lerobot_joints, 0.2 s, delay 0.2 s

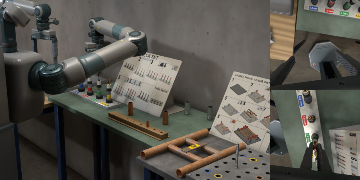R joints 105 26 -86 101 -75 97 -159, 570 -84 167, 0 0 -100, 81 -58 0, 12. L joints 135 34 -99 127 129 -82 87, 384 120 241, 0 0 -100, 0 -100 0, 128. Torso joints 603. Base. Camera -1234 -1517 757, 80 53 -29, 55 -83 -1
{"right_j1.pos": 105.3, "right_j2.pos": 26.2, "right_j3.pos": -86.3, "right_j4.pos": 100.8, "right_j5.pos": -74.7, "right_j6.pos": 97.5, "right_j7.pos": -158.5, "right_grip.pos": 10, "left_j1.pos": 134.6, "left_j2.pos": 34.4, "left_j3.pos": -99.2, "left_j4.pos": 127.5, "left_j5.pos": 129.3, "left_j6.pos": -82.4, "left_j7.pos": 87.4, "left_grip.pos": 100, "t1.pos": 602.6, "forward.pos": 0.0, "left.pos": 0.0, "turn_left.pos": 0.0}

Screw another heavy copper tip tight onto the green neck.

{"right_j1.pos": 104.9, "right_j2.pos": 26.4, "right_j3.pos": -86.4, "right_j4.pos": 101.1, "right_j5.pos": -75.1, "right_j6.pos": 97.2, "right_j7.pos": -158.4, "right_grip.pos": 6, "left_j1.pos": 134.6, "left_j2.pos": 34.4, "left_j3.pos": -99.2, "left_j4.pos": 127.5, "left_j5.pos": 129.3, "left_j6.pos": -82.4, "left_j7.pos": 87.4, "left_grip.pos": 100, "t1.pos": 602.5, "forward.pos": 0.0, "left.pos": 0.0, "turn_left.pos": 0.0}
